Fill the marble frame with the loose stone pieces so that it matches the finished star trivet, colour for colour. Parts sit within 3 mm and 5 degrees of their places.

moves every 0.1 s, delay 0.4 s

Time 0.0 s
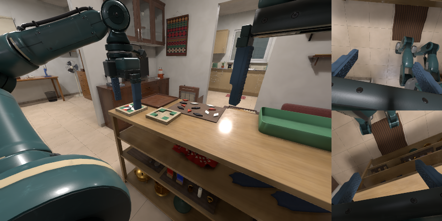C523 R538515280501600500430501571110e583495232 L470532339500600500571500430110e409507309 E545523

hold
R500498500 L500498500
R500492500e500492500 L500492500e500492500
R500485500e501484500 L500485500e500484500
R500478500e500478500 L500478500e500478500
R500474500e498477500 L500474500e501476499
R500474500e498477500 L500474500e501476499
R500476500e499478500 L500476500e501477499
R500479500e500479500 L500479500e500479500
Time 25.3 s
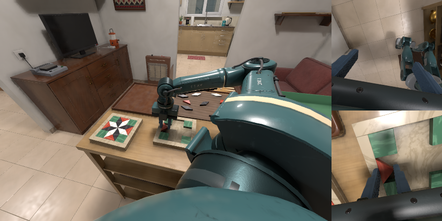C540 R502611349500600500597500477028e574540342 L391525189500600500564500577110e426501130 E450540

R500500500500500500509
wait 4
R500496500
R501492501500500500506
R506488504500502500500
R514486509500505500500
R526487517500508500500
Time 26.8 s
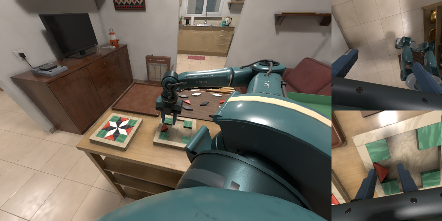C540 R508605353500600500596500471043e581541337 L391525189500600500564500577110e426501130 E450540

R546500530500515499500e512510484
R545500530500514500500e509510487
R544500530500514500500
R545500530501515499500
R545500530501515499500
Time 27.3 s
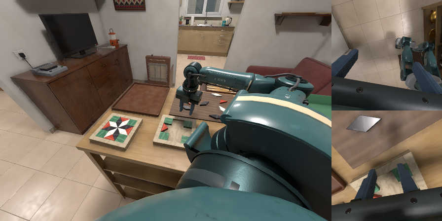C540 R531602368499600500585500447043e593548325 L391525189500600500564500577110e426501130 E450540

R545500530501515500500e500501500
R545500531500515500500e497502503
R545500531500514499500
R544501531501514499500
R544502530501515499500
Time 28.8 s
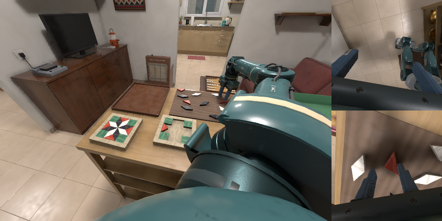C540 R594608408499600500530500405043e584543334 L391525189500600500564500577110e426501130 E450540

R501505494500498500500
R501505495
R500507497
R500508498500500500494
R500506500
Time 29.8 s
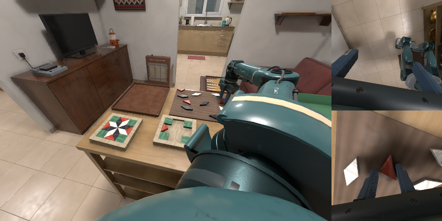C540 R594612406500600500532500405037e586544332 L391525189500600500564500577110e426501130 E450540

hold
hold
hold
hold
hold
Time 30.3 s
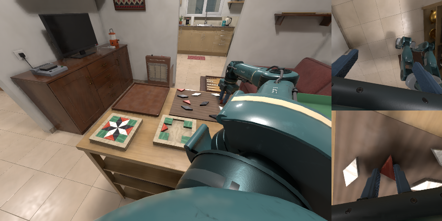C540 R594613406500600500532500405028e586544332 L391525189500600500564500577110e426501130 E450540

hold
R501501500
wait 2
R500496500
R499491499
R494485494499497500500e508507490
R487481487499494500500
R477481477500490500500
R469483468500486500500
R463487462500483500500e519514473
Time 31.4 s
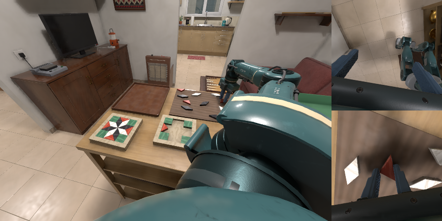C540 R594611406500600500532500405028e587545332 L391525189500600500564500577110e426501130 E450540

R460493460499482501500
R459498460499481501500
R459500459499481500500e509506483
R459500459499481500500e507508485
R459501459498481501500e505505489
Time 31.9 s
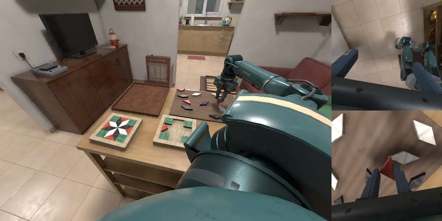C540 R579602391501600501553501415028e597551320 L391525189500600500564500577110e426501130 E450540

R458502458498482501500e503503493
R458502458499482501500e502500496
R459502458499481500500e501498500
R459504459499481500500e498498505
R460507461499482501500e496496509
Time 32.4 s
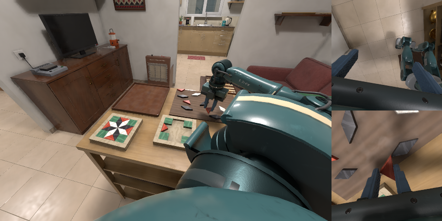C540 R558601370500600501579500438028e602555310 L391525189500600500564500577110e426501130 E450540

R464509464498484501500e495495512
R473512471498488500500e495495512
R481512481499492500500e494496511
R491510491499496501500
R497506497
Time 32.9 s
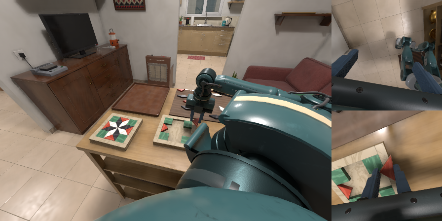C540 R538603351500600502593500464028e601554311 L391525189500600500564500577110e426501130 E450540

hold
R500501500
hold
hold
R500501500500499499500
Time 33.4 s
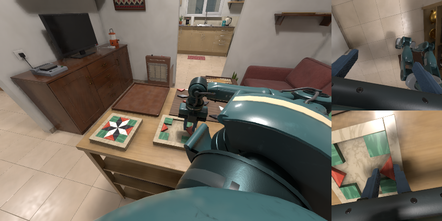C540 R530608342499600500597501477028e599552315 L391525189500600500564500577110e426501130 E450540

R499503500
R499504500
R500504500
R500504500
R500505500
R500504500
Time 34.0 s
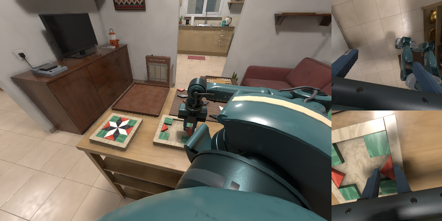C540 R530608342500600500597500478028e599552316 L391525189500600500564500577110e426501130 E450540

R501503500
hold
hold
hold
R501500499500500500514
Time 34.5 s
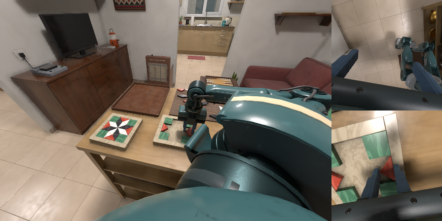C540 R529611342500600500597500478028e599552316 L391525189500600500564500577110e426501130 E450540

R501500499500500500509
hold
hold
hold
hold
R499496500
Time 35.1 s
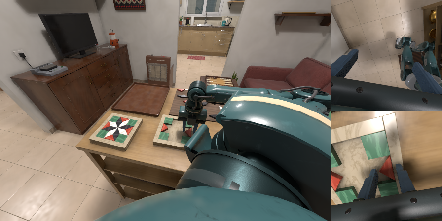C540 R530611342500600500597500477037e599552315 L391525189500600500564500577110e426501130 E450540

R500492501500500500506
R500488507500497500500
R500487514500494500500
R500488525500489500500
R501489534500485500500
R501492540501483500500e490497515
R501495543501481500500
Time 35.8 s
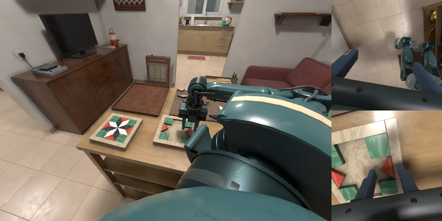C540 R530607344500600500598500480043e599551316 L391525189500600500564500577110e426501130 E450540

R501497544501481500500
R501499543501481500500
R501500543501481500500
R501500544501481500500
R500500544501481500500
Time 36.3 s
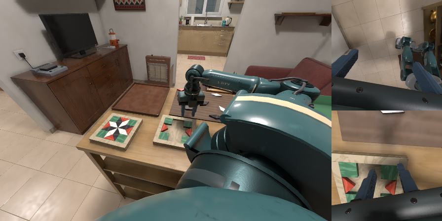C540 R530603364500600500600500510043e594549323 L391525189500600500564500577110e426501130 E450540

R501500543501480500500
R501500543501480500500
R501500544501481500500
R501501544501481500500
R501504543501481500500
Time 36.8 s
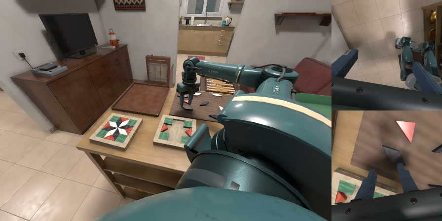C540 R531603384500600500592500540043e585543334 L391525189500600500564500577110e426501130 E450540

R501507541501482499500e461492518
R500510538502483499500e459495517
R500512530502487500500
R501514519501491500500
R501510509
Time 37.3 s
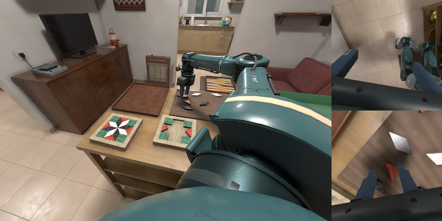C540 R532604407500600499571501570043e570538344 L391525189500600500564500577110e426501130 E450540

R500504503
hold
hold
hold
hold
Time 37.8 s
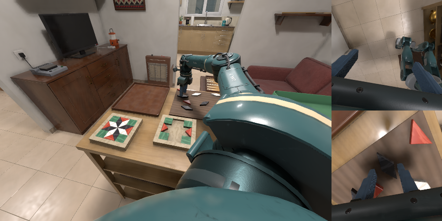C540 R532609421500600500556500583043e553538351 L391525189500600500564500577110e426501130 E450540

hold
R501499501
hold
R500500500
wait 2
R501504500
R501507500
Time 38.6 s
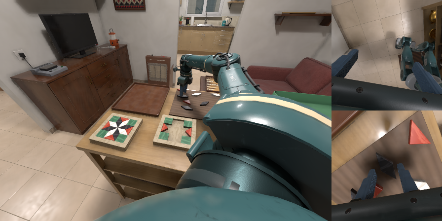C540 R532609421500600500556500583043e553538351 L391525189500600500564500577110e426501130 E450540

R500508501
R500507501500499500494
R500506500
R499503500500500500500
R499501500
hold
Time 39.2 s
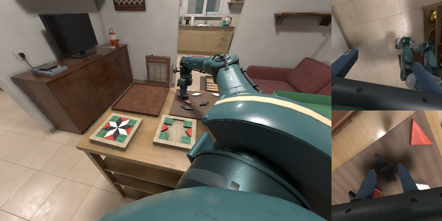C540 R532611421500600500556500583043e552539351 L391525189500600500564500577110e426501130 E450540

hold
R501500500500500500483
hold
hold
hold
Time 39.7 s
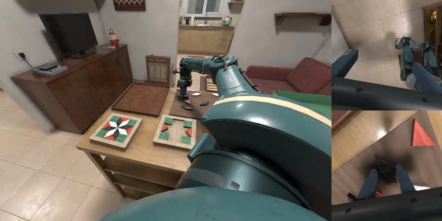C540 R532613421500600500555500583037e552540351 L391525189500600500564500577110e426501130 E450540

hold
R500495500
R499490499
R497484492500499500500
R496480484500498500500
R492480473500497500500
R488484462499495500500
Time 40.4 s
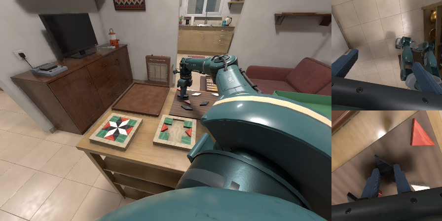C540 R533612421500600500555500583028e552540351 L391525189500600500564500577110e426501130 E450540

R485489455499494500500
R485493452499494500500
R484497451499494500500
R484499450499493500500
R484500450499493500500
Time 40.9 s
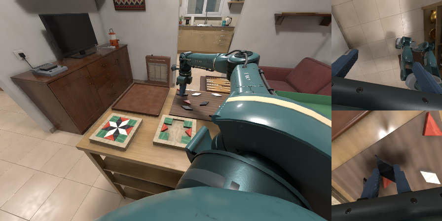C540 R529604413500600501552499585028e566536346 L391525189500600500564500577110e426501130 E450540

R484501451499494500500
R484501451498494500500
R484501451498493500500
R484502450499493500500
R484505450499494500500
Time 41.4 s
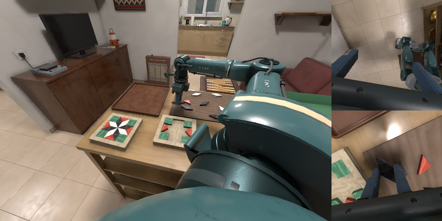C540 R520601385500600501540499591028e579540339 L391525189500600500564500577110e426501130 E450540

R485507453499494500500
R486509458499494500500
R489512467499496500500
R493513478499497500500
R497510489
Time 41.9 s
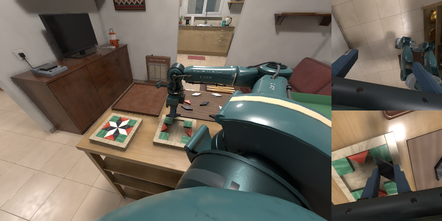C540 R512602361500600501530499595028e582542336 L391525189500600500564500577110e426501130 E450540

R499506497
hold
hold
R500500500
hold
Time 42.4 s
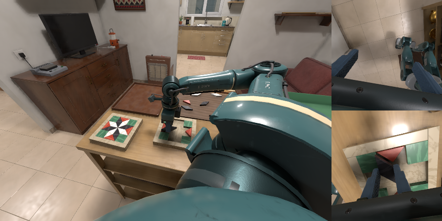C540 R506607344500600500523500597028e580541338 L391525189500600500564500577110e426501130 E450540

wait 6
R499501501
R499503501
R500504501
R501504500
R500505500
R499505499
hold
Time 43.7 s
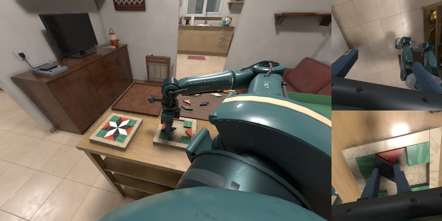C540 R506609344500600500523500597028e579541338 L391525189500600500564500577110e426501130 E450540

R500501500
hold
hold
hold
R500500500500500500514
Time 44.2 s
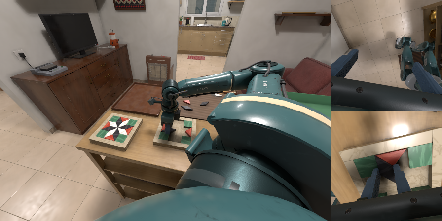C540 R506611344500600500523500597028e579541339 L391525189500600500564500577110e426501130 E450540

R500500500500500500509
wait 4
R500496500
R500492501500500500506
R502488508502500500500
R504486517505499500500
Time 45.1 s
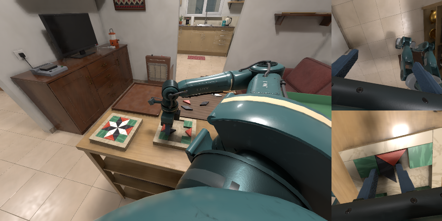C540 R506611344500600500523500597037e579541339 L391525189500600500564500577110e426501130 E450540

R508486530506498500500
R511488542506497500500
R513492550505497500500
R513495553506497500500
R514497553506496499500
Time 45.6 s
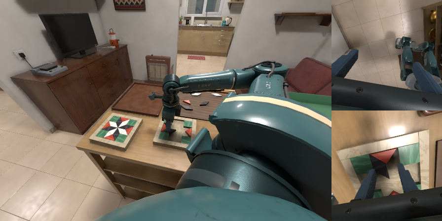C540 R507606349500600504521496598043e580541338 L391525189500600500564500577110e426501130 E450540

R514498553506496499500
R513500553506497499500
R513500554507497500500
R514499554507496500500
R514499553506496499500
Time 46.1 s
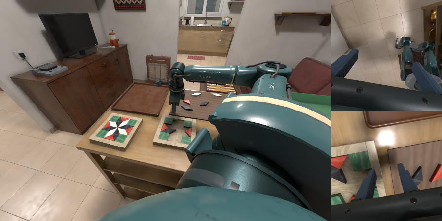C540 R515602376500599514515486598043e582541336 L391525189500600500564500577110e426501130 E450540

R514500553506497499500
R513500554507497499500e481495511
R513501554507496499500e478493513 Le499499500
R513502553507496499500
R512505551507497499500
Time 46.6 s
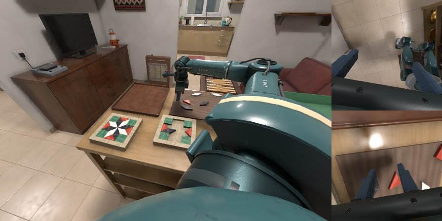C540 R522602404500597523509477597043e577540340 L391525189500600500564500577110e426501130 E450540

R511509547506498499500
R508511537506498499500
R505511524506498499500
R503507512505499500500
R501503504
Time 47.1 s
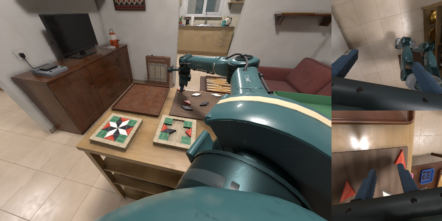C540 R529604429500595533503468595043e565539347 L391525189500600500564500577110e426501130 E450540

hold
hold
R499502505500500500460
R499505509500500500460
R498506507500500500460
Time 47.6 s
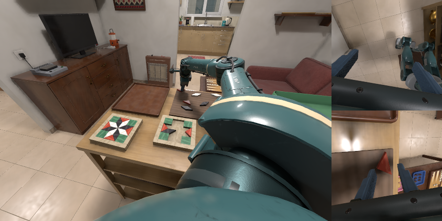C540 R532608440500592540500460592043e557541350 L391525189500600500564500577110e426501130 E450540

R499505503500500500466
R500504500
R500505500
R500505500
R500504500
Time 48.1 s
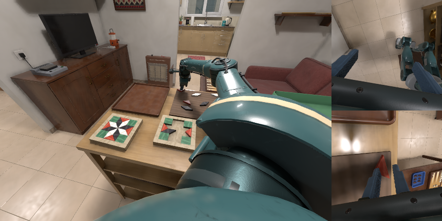C540 R532610443500592540500460592025e552543351 L391525189500600500564500577110e426501130 E450540

R500503500
R500502500
R500502497
R501502493
R502503489
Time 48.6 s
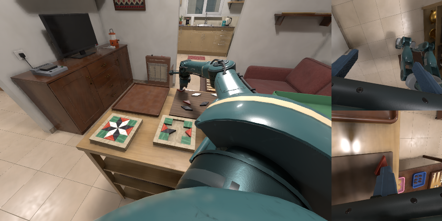C540 R532612443499592540500460592000e551544351 L391525189500600500564500577110e426501130 E450540

R503503487
R503503485
R503503484
R503503484
R503503484
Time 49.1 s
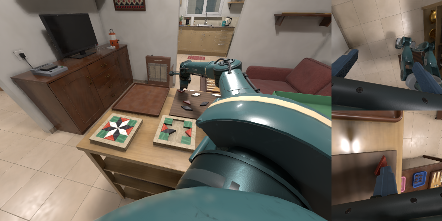C540 R532612440499592540500460592000e555543350 L391525189500600500564500577110e426501130 E450540

R503503484
R503503484
R503503484
R503503484
R503503485
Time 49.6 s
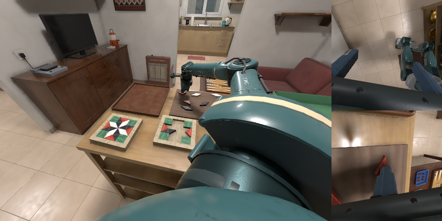C540 R533612432500591541500459591000e565541346 L391525189500600500564500577110e426501130 E450540

R503503485
R502503487
R502502491
R502499495
R501496498498500500540
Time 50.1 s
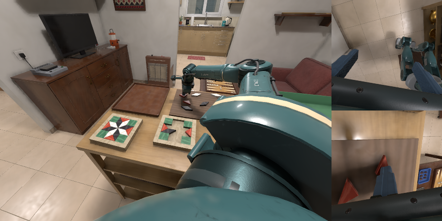C540 R534612424500591541500459591000e573541342 L391525189500600500564500577110e426501130 E450540

R500493499494500500540
R500493499489500500540
R500496499487500500533
R500499498486500499500
R500501498486500499500
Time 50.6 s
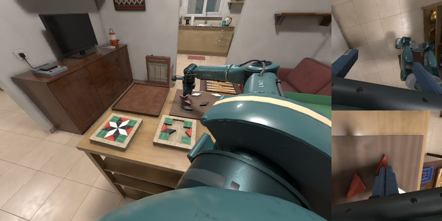C540 R535611421500592539500461592006e577541340 L391525189500600500564500577110e426501130 E450540

R500501498486500500500
R500501499487500500500e472497512 Le500500501
R500501499488500499500
R499500499492500500500
R500501499497500500500
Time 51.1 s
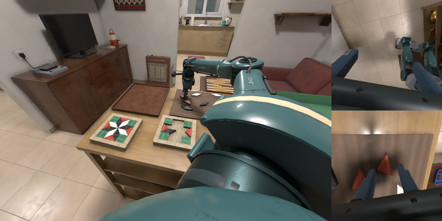C540 R535610420500599515500485599043e568540345 L391525189500600500564500577110e426501130 E450540

hold
hold
R500504500500497500500
R501507500500495500500
R501508500
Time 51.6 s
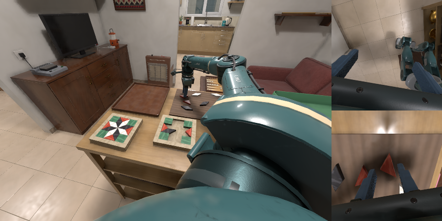C540 R535610419500600500500500600043e557540349 L391525189500600500564500577110e426501130 E450540

R500507500500499500494
R500505500
R500503500
hold
hold
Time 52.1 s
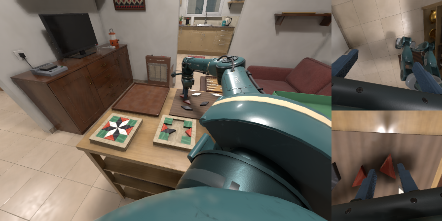C540 R535612419500600500496500600043e557541350 L391525189500600500564500577110e426501130 E450540

R500500500500500500483
hold
hold
hold
hold
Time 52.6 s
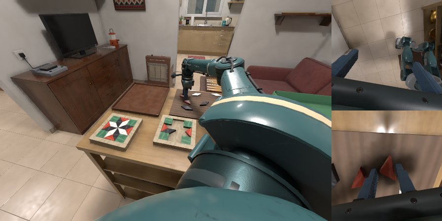C540 R535613419500600500496500600033e557541350 L391525189500600500564500577110e426501130 E450540

hold
R500495500
R500489499
R498483492
R496480484500502500500
R493480471500504500500
R490483460499505500500
R488488452499506500500
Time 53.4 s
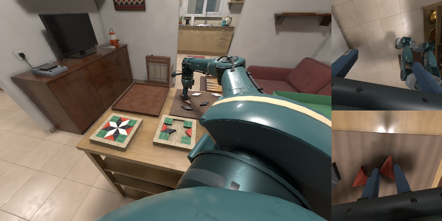C540 R535611419500600500496500600028e557540349 L391525189500600500564500577110e426501130 E450540

R487493449499507500500
R486497448499507500500
R486500447498507500500
R486502447498507500500
R487504448499507500500
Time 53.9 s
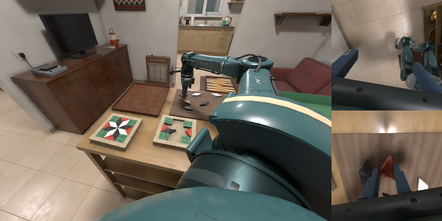C540 R531602403500600501503499600028e574539342 L391525189500600500564500577110e426501130 E450540

R488507451499507500500e512506488
R489509455499506500500e509507491
R491511465498504500500
R494512477498503500500
R497510489
